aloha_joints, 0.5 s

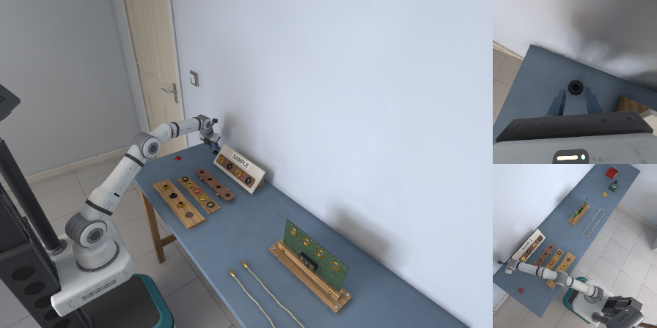R joints -18 51 50 5 54 169, 818 260 53, 38 20 -90, 45 -89 0, 36. Torso joints 318. Base. Camera 80 -942 883, 53 64 -56, 78 -63 2
[-0.312, 0.895, 0.868, 0.084, 0.939, 2.952, 0.32, 0.318, 0.000, 0.000, 0.000]

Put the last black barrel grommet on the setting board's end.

[-0.314, 0.982, 0.788, 0.083, 0.933, 2.953, 0.32, 0.318, 0.000, 0.000, 0.000]
